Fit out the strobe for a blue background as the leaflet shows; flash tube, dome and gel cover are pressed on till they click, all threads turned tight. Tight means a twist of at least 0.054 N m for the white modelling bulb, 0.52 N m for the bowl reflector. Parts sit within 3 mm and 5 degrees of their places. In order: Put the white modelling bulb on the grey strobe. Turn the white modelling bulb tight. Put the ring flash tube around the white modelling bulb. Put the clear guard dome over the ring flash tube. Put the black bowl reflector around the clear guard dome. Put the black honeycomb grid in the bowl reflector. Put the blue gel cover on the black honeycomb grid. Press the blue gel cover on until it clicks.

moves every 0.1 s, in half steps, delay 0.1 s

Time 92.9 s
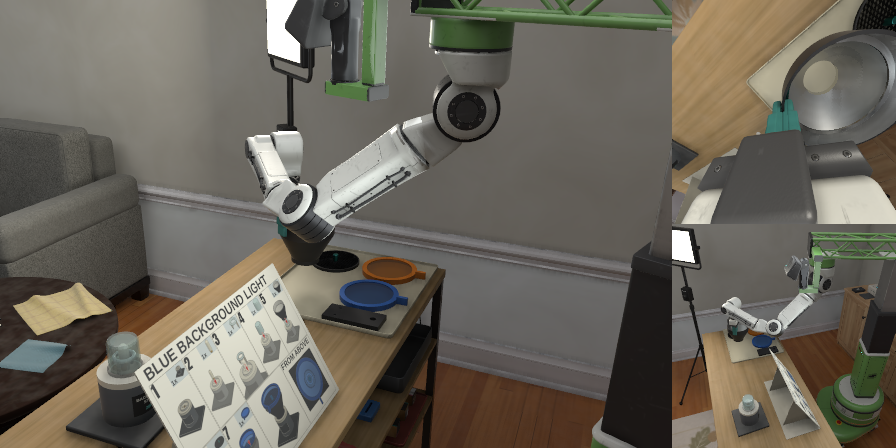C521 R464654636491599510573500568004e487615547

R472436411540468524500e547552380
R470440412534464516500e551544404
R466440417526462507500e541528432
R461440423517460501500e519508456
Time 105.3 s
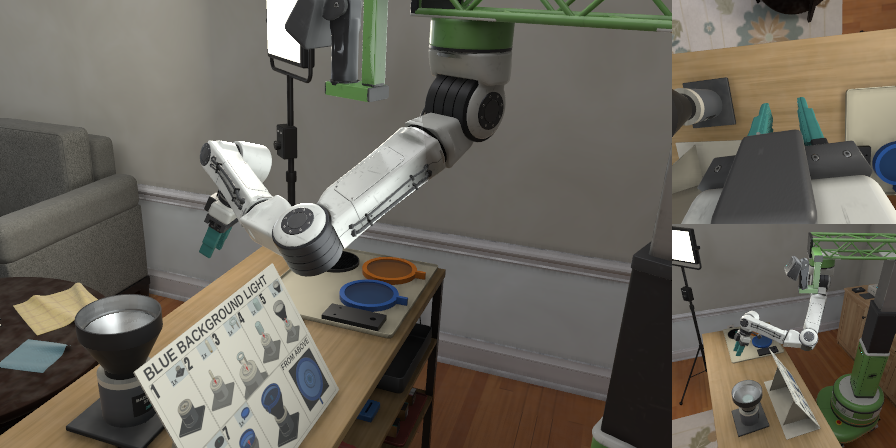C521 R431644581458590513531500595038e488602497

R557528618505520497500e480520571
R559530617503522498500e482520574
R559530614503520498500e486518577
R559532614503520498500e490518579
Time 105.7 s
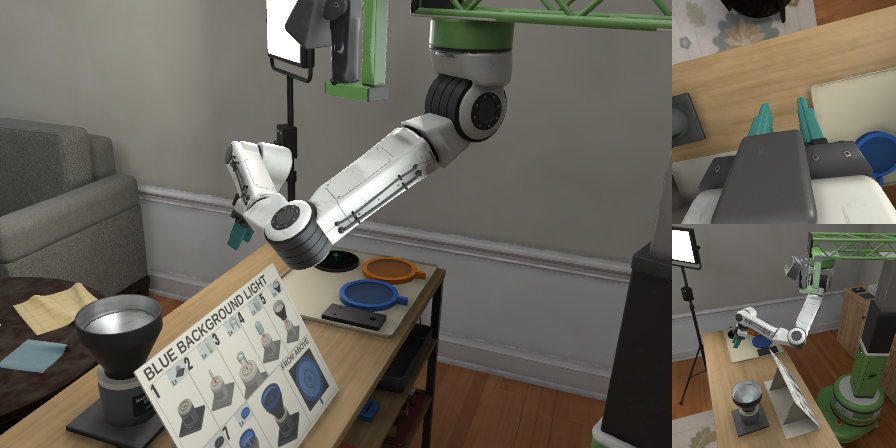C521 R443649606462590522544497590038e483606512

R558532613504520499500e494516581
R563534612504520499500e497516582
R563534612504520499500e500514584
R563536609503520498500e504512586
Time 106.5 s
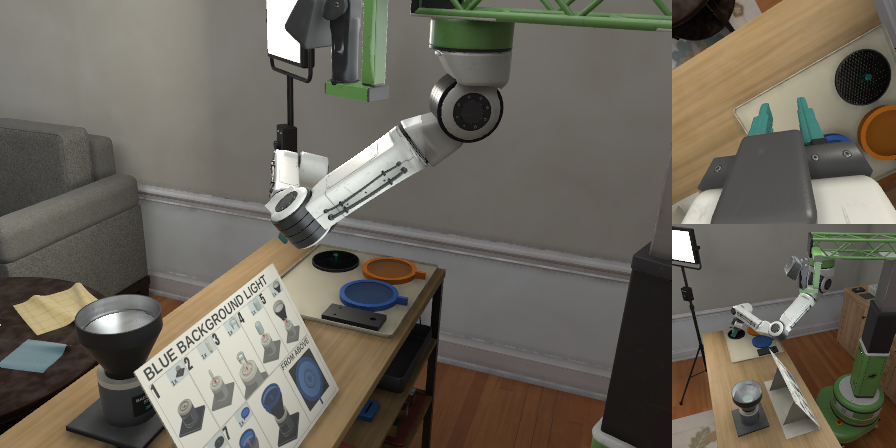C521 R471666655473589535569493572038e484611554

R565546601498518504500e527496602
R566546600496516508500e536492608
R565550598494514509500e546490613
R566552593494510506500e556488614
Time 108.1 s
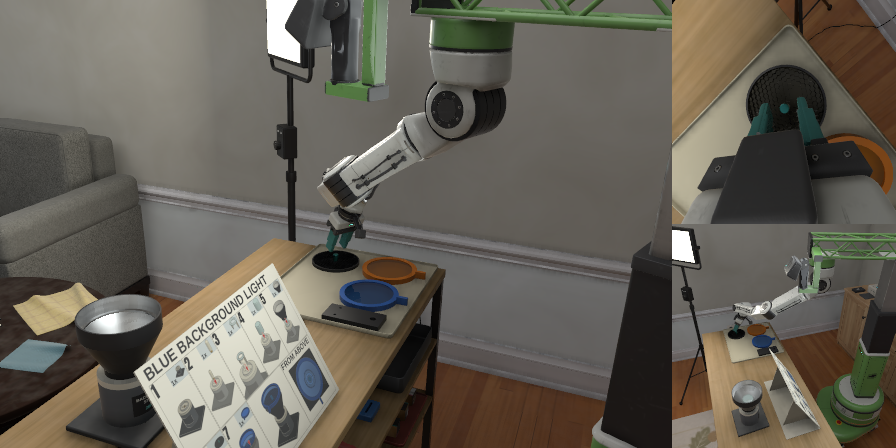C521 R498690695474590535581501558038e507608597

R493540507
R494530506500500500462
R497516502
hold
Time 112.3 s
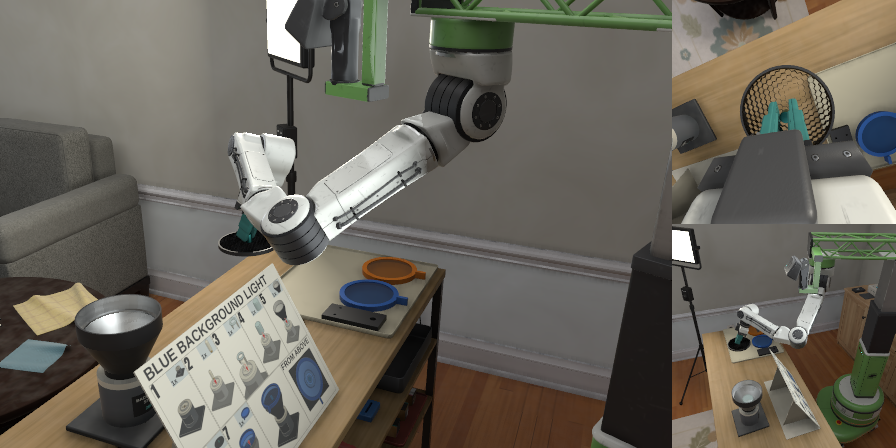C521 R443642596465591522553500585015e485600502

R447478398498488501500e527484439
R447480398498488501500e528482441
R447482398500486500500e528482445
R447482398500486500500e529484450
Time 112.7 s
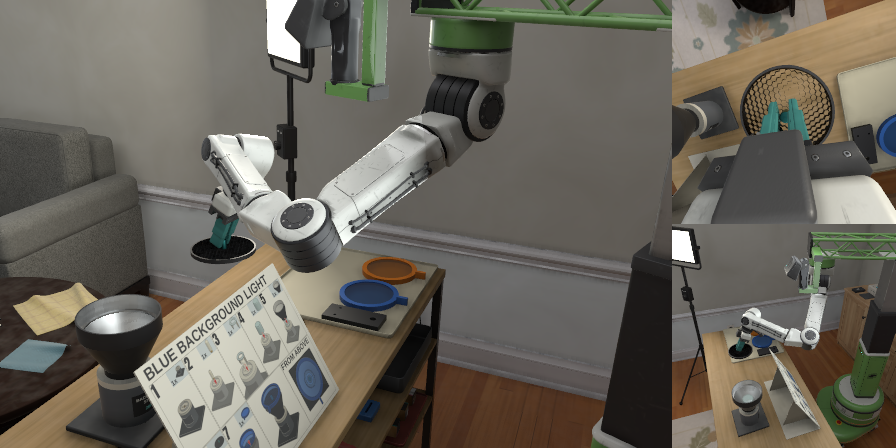C521 R432638575463591518545501589015e491597489

R447484398501488502500e528486455
R446486397499488503500e527486458
R446488397501488502500e523486466
R446488397501488502500e522486468
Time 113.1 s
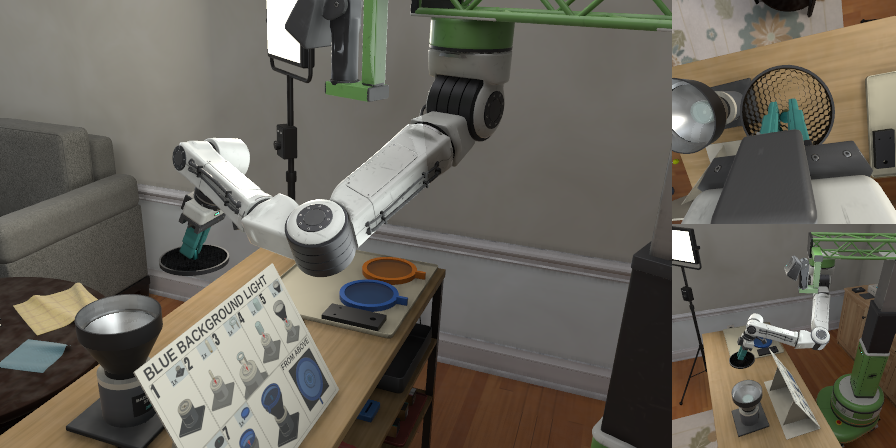C521 R422636556461591516538500593015e495595482

R446492397501488502500e518486473
R447494398499488503500e514486478
R447496398498490501500e512488482
R447502398500492500500e508490487
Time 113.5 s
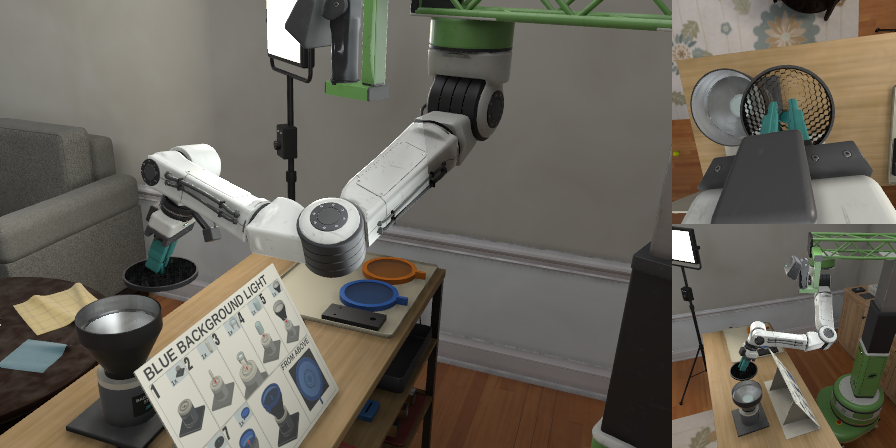C521 R410634535459590513530500596015e499592476

R449508402e506494491
R461516423499498503500e504498495
R474518450499498503500e502500499
R488512474
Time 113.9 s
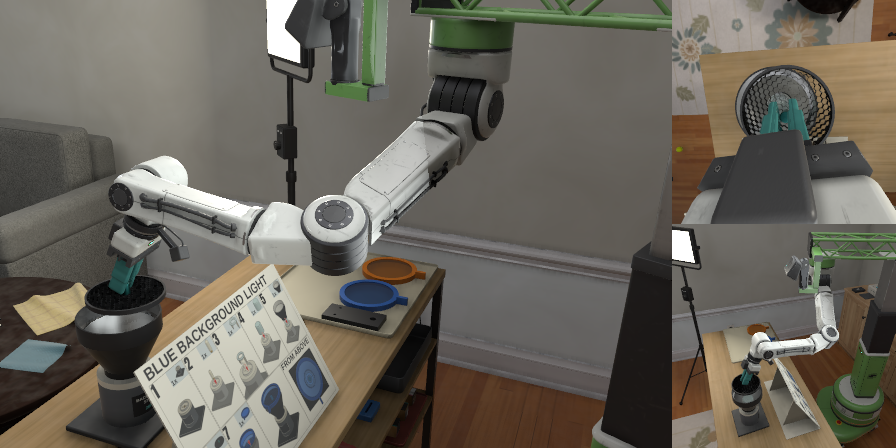C521 R400636514458590511526500597015e500590474

hold
hold
R501500502
hold
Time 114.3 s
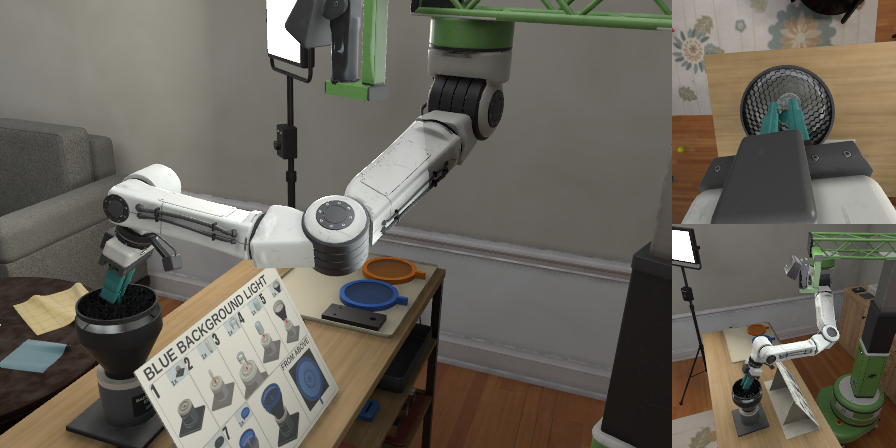C521 R399637512457590511525500597015e500591474

R501502502501500497500
R501506502498500494500
R502510499496500491500
R502512499496500491500
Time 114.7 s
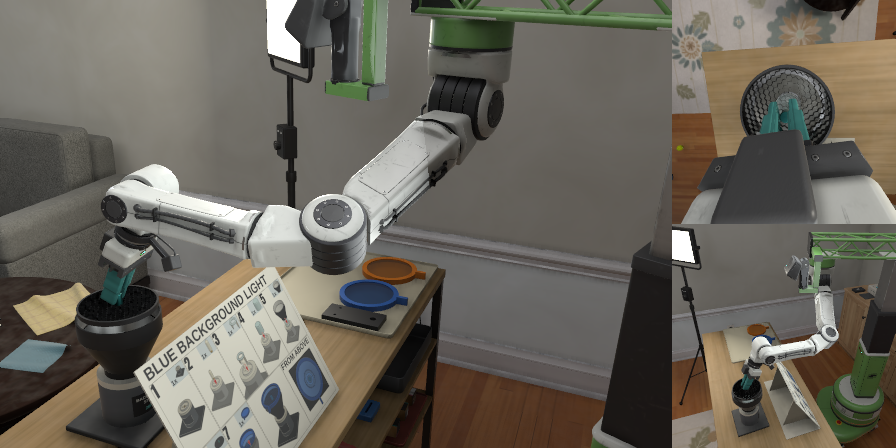C521 R399638512460591510526500597015e499590475

R502510499
R501508502
R498506501
R497506502
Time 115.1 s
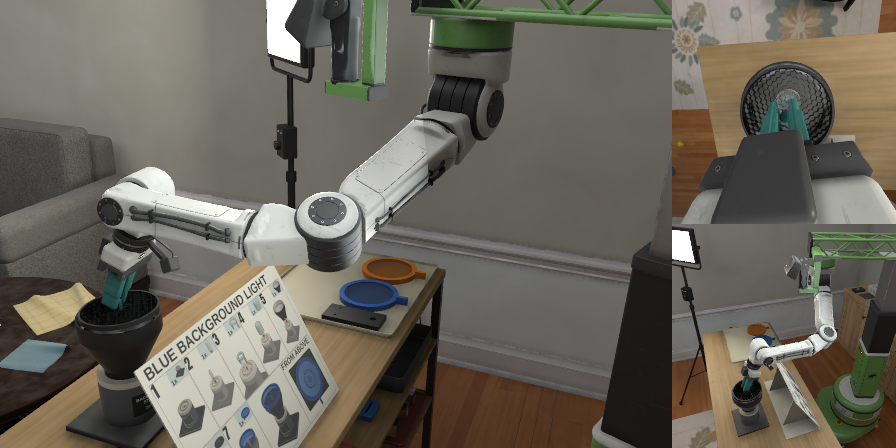C521 R399641512463592509525501597015e498590476

R497506502
R498504501
R499502498501500502500
hold
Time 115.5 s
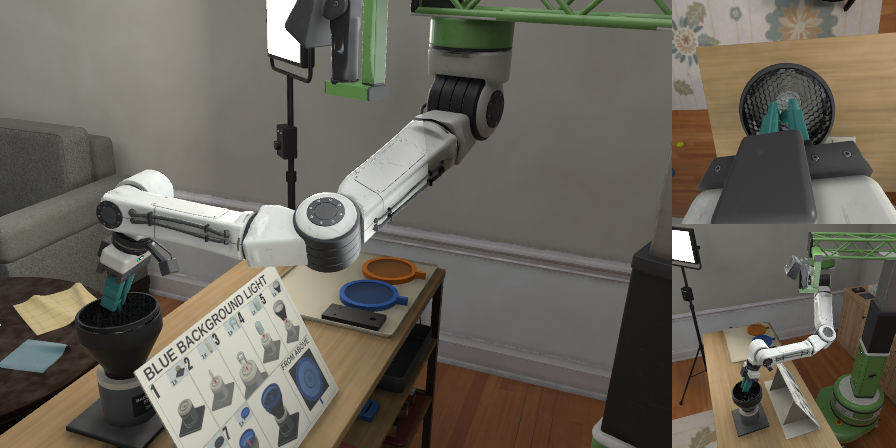C521 R398642512463592509525500597015e497591477

R501500497501500502500
hold
R500500500501500502500
R501502502501500504500
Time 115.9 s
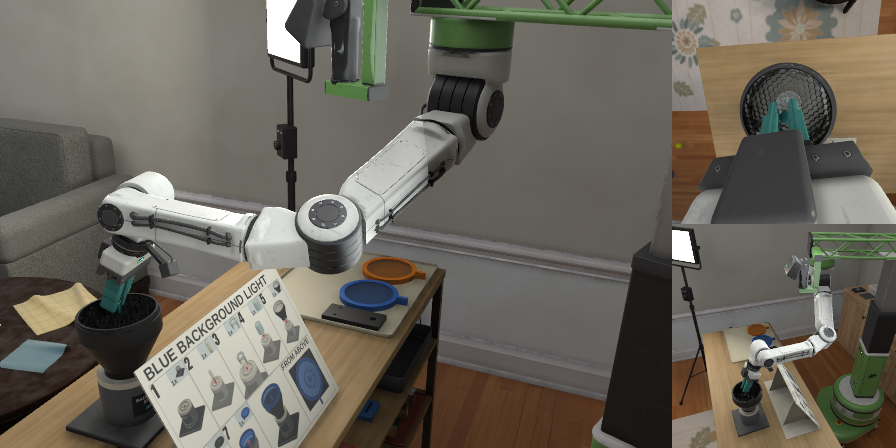C521 R398642512462592510525500597015e498591477

R501502502501500504500
R503502501501500504500
R503502501501500504500
R502506499502500503500
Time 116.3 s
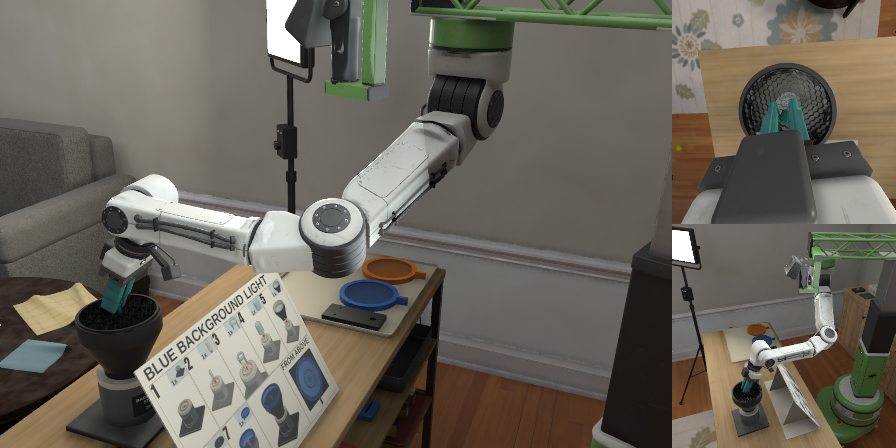C521 R398643512459591510525501597015e500593476

R502508499
R502510499
R500510500
R500510500
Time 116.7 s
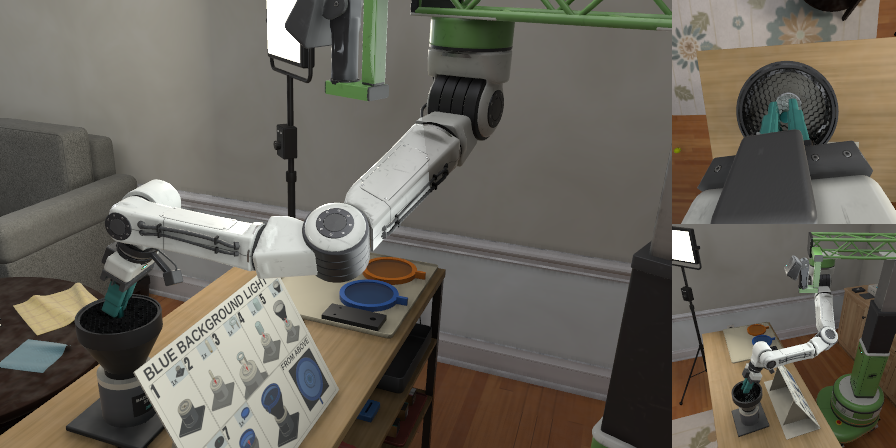C521 R399645512458590511525500597015e501594476

R501508502
R500508500
R500508500
R500510500
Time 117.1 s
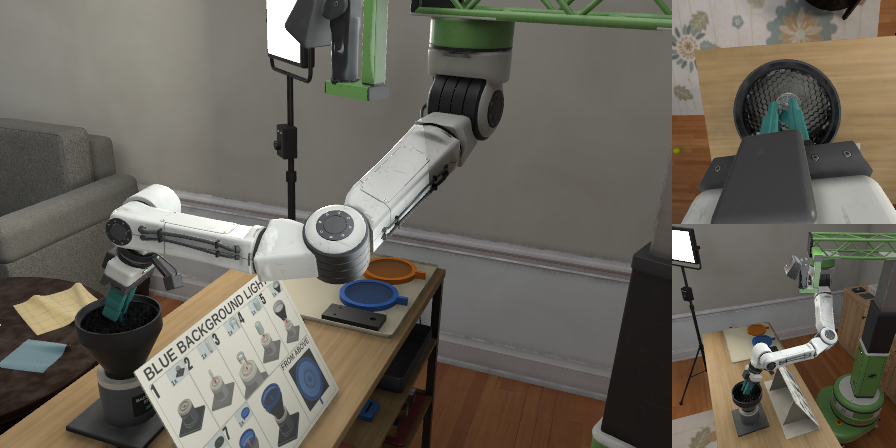C521 R398647512458590511525500597015e501595477

R502510499
R500510500
R500508500
R501508502
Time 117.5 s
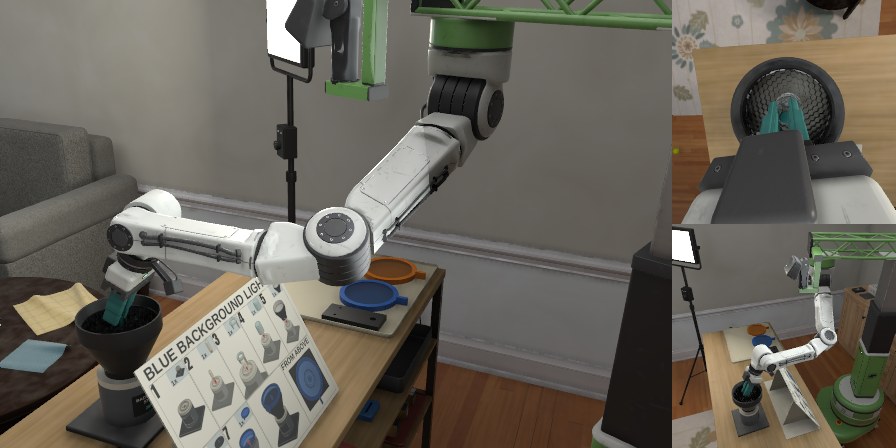C521 R398649512458590511525500597015e501596477

R500498500
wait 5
R503500501500500500513
hold
hold
hold
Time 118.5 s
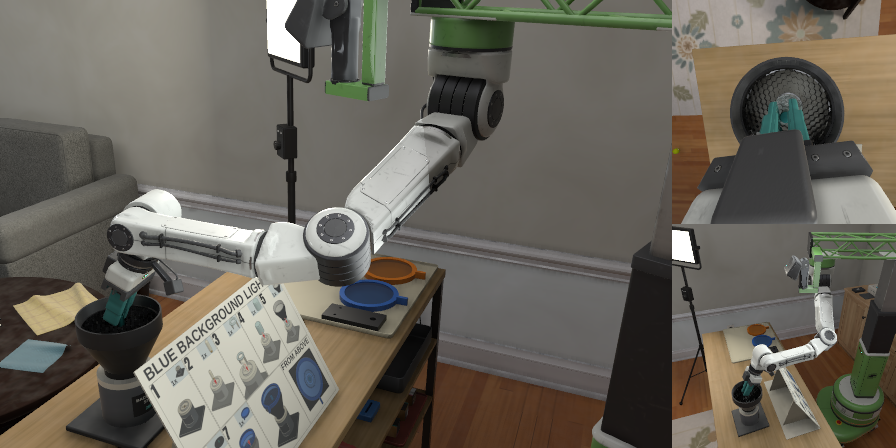C521 R399649512458590511525500597015e501596477

hold
hold
hold
hold
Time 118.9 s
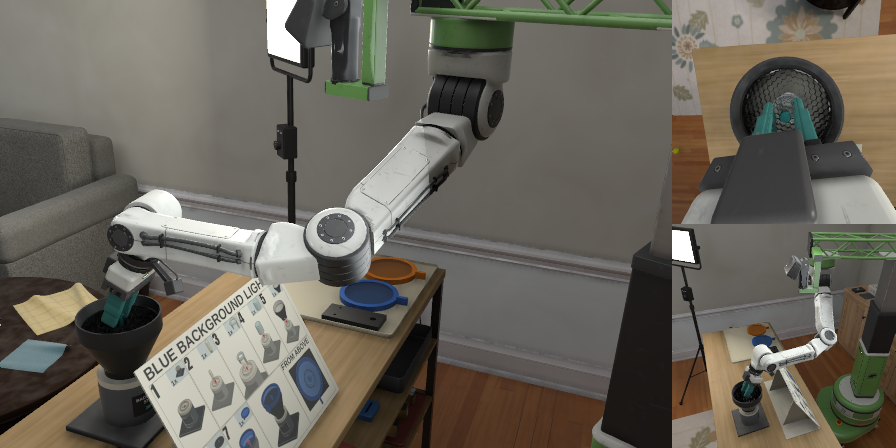C521 R399649512458590511525500597028e501596477

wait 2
R500474500
R502448506500500500503
R514432532
R529436565
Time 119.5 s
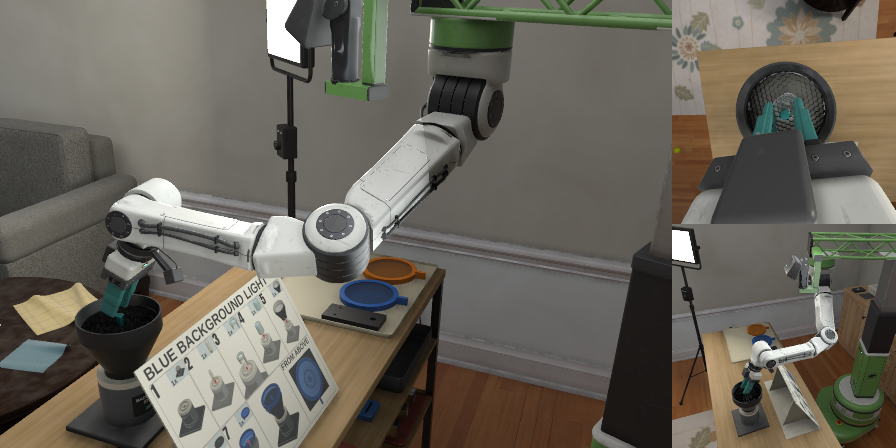C521 R400640515458590511525500597028e500593476

R548458593500502500500e494490499
R559480607e494500506
R566496610499502498500e493512514
R570504609499504498500e490518521
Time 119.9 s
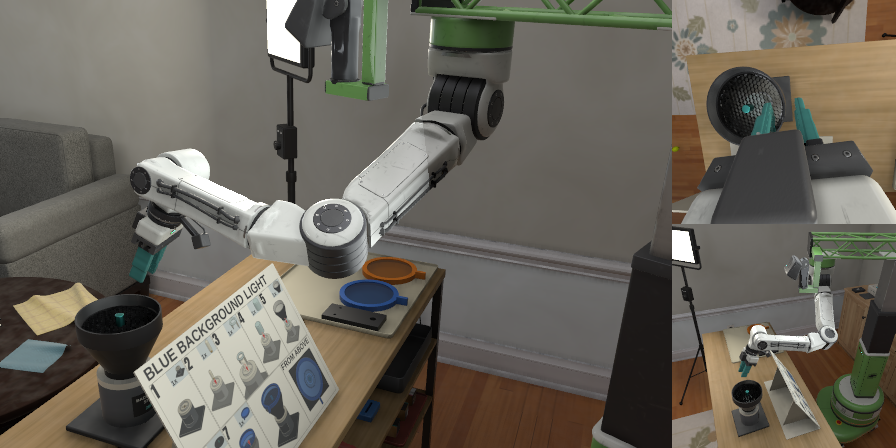C521 R411634535458590511526500596031e499593477

R574510607e489520524
R576514603501504497500e487522528
R581518600e487524530
R584520598499504498500
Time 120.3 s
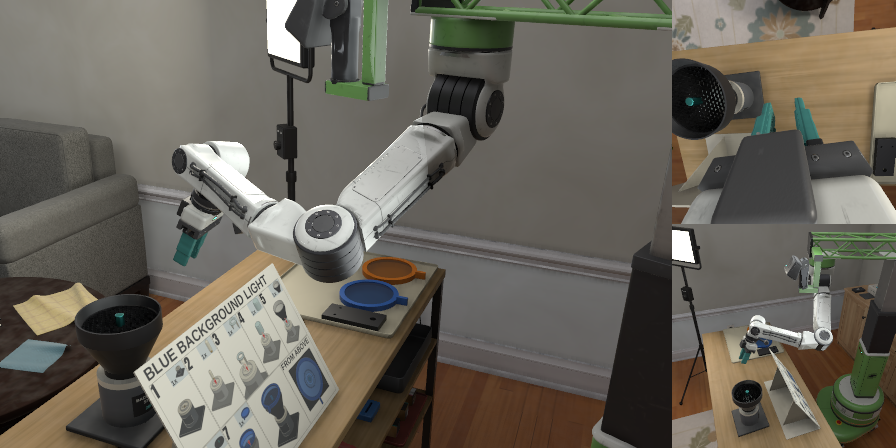C521 R427637557459591512529500596031e497598483

R586522594499504498500
R587526591
R590528589501502497500e488532547
R593530585501504497500e487530549
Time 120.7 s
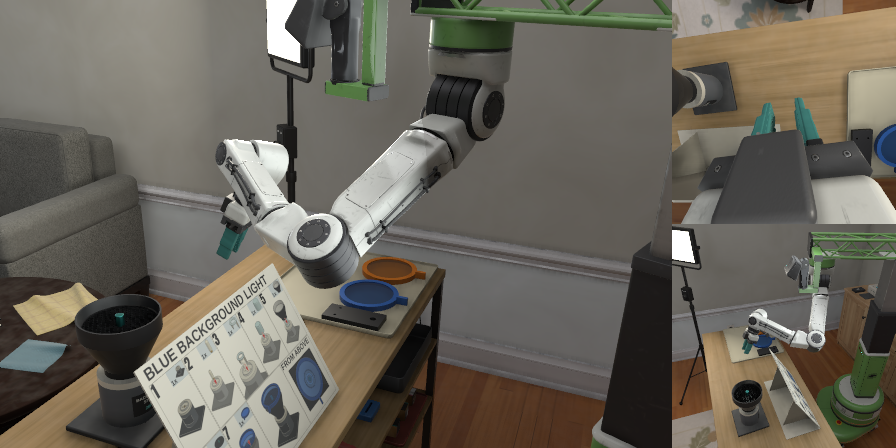C521 R445643576460591512530500595031e494605492

R595532581499504498500e490532554
R596534580499504498500e495538561
R599536576e499540563
R601538572499502498500e503542565
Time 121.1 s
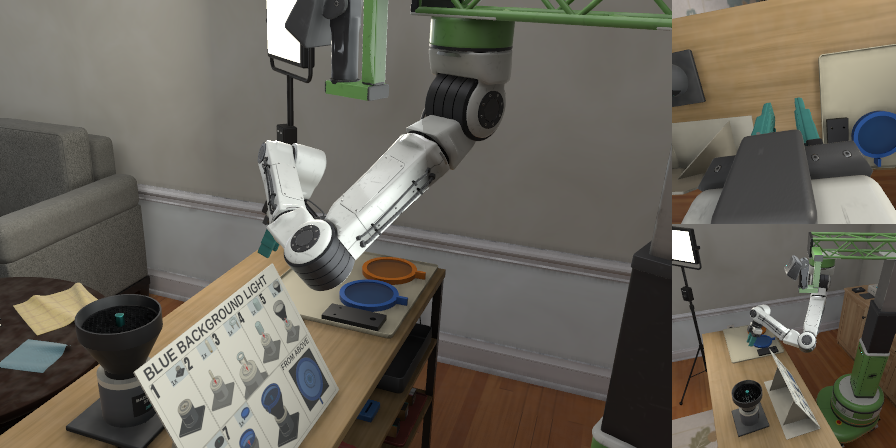C521 R465650593462591513533500594031e493612504

R601538569499504498500e508542567
R602540567501504497500e514542568
R604544563501504497500e518542567
R606546559e524542568
